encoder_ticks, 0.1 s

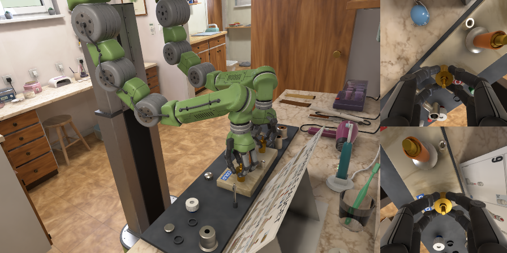R joints -12 10 22 75 130 135 163, 524 -102 83, 0 0 -100, 93 -36 0, 10, tips 19 -14 145, 18 12 146, -18 13 145, -18 -14 146. L joints -12 -1 47 54 136 125 -167, 523 100 83, -1 0 -100, -71 -70 1, 13, tips 19 16 146, 18 -14 145, -18 -9 144, -18 11 144. Torso joints 789. Base. Camera 816 -739 593, -54 72 -43, 82 56 -10
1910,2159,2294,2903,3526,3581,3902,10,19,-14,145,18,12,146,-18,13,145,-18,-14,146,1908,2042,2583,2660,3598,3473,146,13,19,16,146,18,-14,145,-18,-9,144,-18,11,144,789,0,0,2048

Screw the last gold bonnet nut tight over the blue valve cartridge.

1910,2155,2299,2906,3522,3587,3897,10,19,-14,145,18,13,146,-18,13,145,-18,-15,146,1908,2039,2589,2662,3592,3479,145,15,19,17,146,18,-15,146,-18,-10,144,-18,13,144,789,0,0,2048
